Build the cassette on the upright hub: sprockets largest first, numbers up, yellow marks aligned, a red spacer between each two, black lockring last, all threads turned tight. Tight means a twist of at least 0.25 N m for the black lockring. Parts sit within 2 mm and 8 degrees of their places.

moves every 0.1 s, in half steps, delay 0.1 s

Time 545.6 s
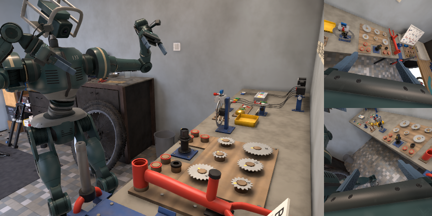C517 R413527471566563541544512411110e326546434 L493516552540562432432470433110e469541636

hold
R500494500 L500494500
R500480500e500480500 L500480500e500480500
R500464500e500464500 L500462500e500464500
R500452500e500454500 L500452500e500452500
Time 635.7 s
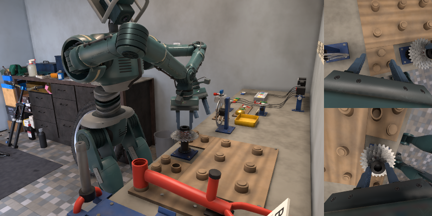C517 R520592473500600500402500520039e478502422 L544591510527588462419500442069e552519598

R502500499500526500500
hold
hold
R500500500500500500510
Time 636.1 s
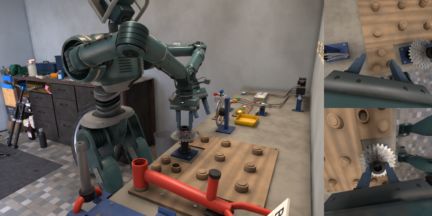C517 R520592473500600500408500540039e478502422 L544591510527588462419500442069e552519599

R500500500500500500508
hold
hold
R500500500500492500500
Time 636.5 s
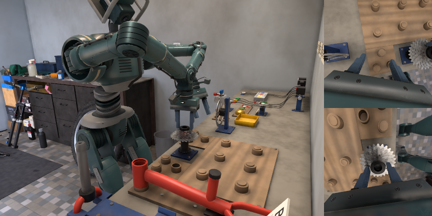C517 R520592473500600500408500540047e478502422 L544591510527588462419500442069e552519598

R500502500500454500500
R500502500500412500500e500506497
R500500500500392500500
R500498500502388499500
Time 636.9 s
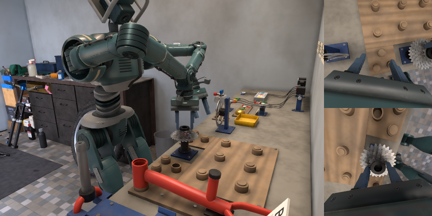C517 R520592473500600500400500498047e478503422 L544591510527588462419500442069e552519598

R500500500502388499500
R500500500502386499500e499504498
R500500500500386500500
R500500500499388498500
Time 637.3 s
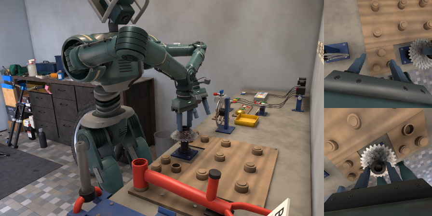C517 R520592473500600501433500425047e477504421 L544591510527588462419500442069e552519598

R500500500500388497500
R500500500502388499500
R500500500500386500500e499502498
R500500500500386500500
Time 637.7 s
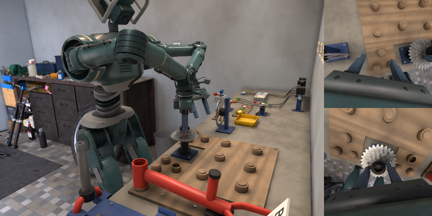C517 R520592473500600500509500400047e477506420 L544591510527588462419500442069e552519598

R501500502502386499500
R500500500502386499500
R502500499502388499500
R500500500500388500500e500498500
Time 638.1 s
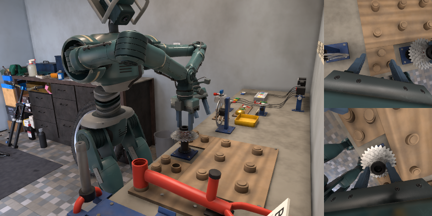C517 R520592473500600500579500439047e477508419 L544591510527588462419500442069e552519599

R500500500499388498500
R500500500500388497500
R500500500502386499500
R500500500500386500500
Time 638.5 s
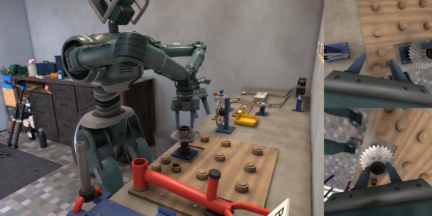C517 R520592473500600500599500516047e477508419 L544591510527588462419500442069e552519599

R500500500500386500500e501498502
R500500500500386500500
R500500500502388499500
R500500500502388499500
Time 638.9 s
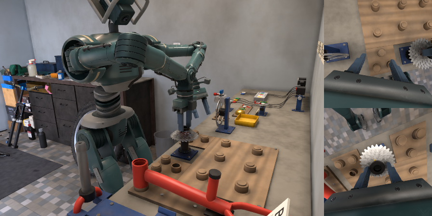C517 R520592473500600500563500578047e477509419 L544591510527588462419500442069e552519599

R500500500500388500500
R500500500499388498500e501498502
R500500500502388499500
R500500500502396499500
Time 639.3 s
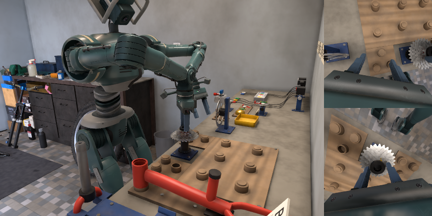C517 R520592473500600500486500599047e477510419 L544591510527588462419500442069e552519599

R500500500500434500500
R500500500500474500500
hold
R500500500500500500478
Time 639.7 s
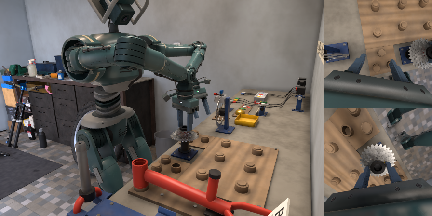C517 R520592473500600501440499580047e476511418 L544591510527588462419500442069e552519598

hold
hold
hold
R502500499500508500500
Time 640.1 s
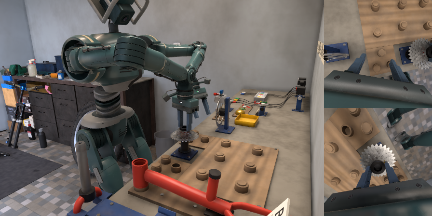C517 R520592473500600501440499580039e476511418 L544591510527588462419500442069e552519598

R500500500500546500500
R500500500498588501500e502492503
R500500500498608501500
R500500500498612501500
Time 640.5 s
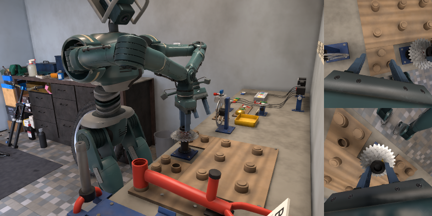C517 R520592473500600500478499598039e476510418 L544591510527588462419500442069e552519598

R501500502498612501500
R501500502498612501500
R500500503498614501500e502494503
R500500503500612500500
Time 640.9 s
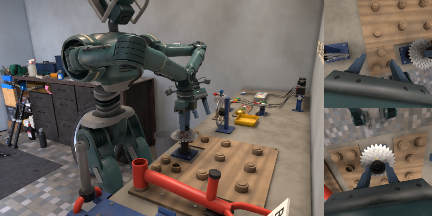C517 R520592473500600500556500583039e477510418 L544591510527588462419500442069e552519598

R500500503498614501500
R501500504498614501500e504496505
R501500504500612500500
R501500504501612502500e504494505
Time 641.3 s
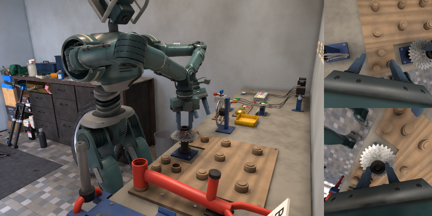C517 R520592473500600500599500515039e477509419 L544591510527588462419500442069e552519598

R504500505501614502500
R504500505500614500500
R504500505500614500500
R504500505500614500500e501490504
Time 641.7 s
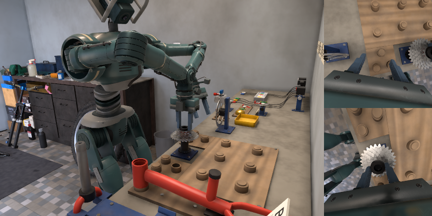C517 R520592473500600500578500438039e477508419 L544591510527588462419500442069e552518598

R504500505500614500500
R505500503500612500500
R505500503500612500500
R504500502499614498500
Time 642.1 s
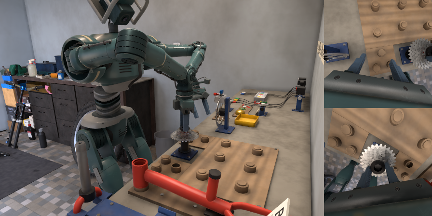C517 R520592473499600500508500400039e477506420 L544591510527588462419500442069e552519599

R504500502499614498500
R504500502500614500500e502486506
R504500502500614500500
R503500500498612501500
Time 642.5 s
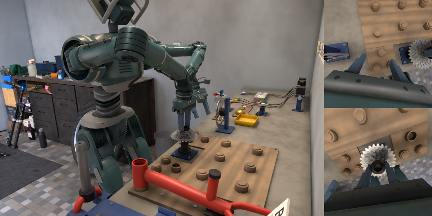C517 R520592473500600501432500427039e477505420 L544591510527588462419500442069e552519599

R503500500498612501500
R503500500498614501500
R503500500498614501500
R502500499498606501500
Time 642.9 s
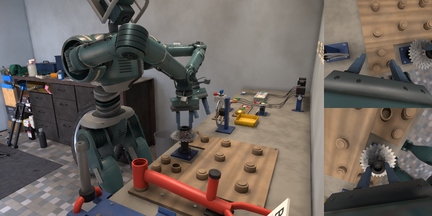C517 R520592473500600501400500500039e478503421 L544591510527588462419500442069e552519599

R502500499500566503500
R500500500500526503500
hold
R500500500500500500500
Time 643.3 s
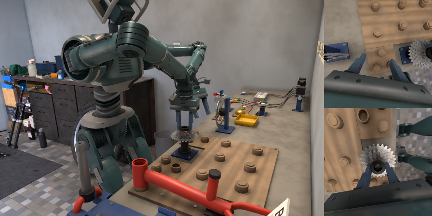C517 R520592473500600500408500540039e478502422 L544591510527588462419500442069e552519599

hold
hold
R500500500500500500510
R500500500500500500508
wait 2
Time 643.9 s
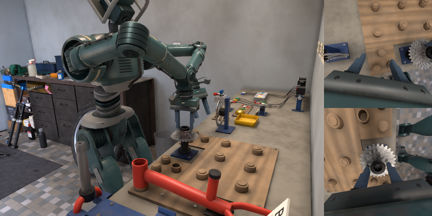C517 R520592473500600500408500540047e478502422 L544591510527588462419500442069e552519599

R500500500500492500500
R500500500500458500500
R500500500500420500500
R500500500502402499500
